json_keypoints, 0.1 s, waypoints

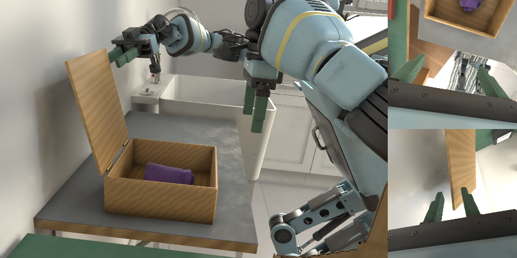R 694 186 273, 33 88 -33, -92 39 11, 34. L 359 308 208, 0 0 -100, 7 -100 0, 104. Base. Camera 449 946 404, 4 -94 -35, -99 -8 9
{"right": {"points": [653.6, 79.9, 313.1, 718.5, 175.2, 270.1, 668.7, 196.3, 276.1]}, "left": {"points": [358.9, 308.4, 328.1, 362.7, 246.2, 208.3, 354.4, 369.9, 207.9]}, "base": [0.0, 0.0, 0.000]}

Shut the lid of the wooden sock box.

{"right": {"points": [634.1, 80.7, 311.3, 690.6, 183.8, 276.4, 642.1, 197.9, 276.3]}, "left": {"points": [358.8, 309.3, 328.7, 363.2, 245.8, 209.5, 354.9, 369.5, 207.8]}, "base": [0.3, -0.1, 0.000]}
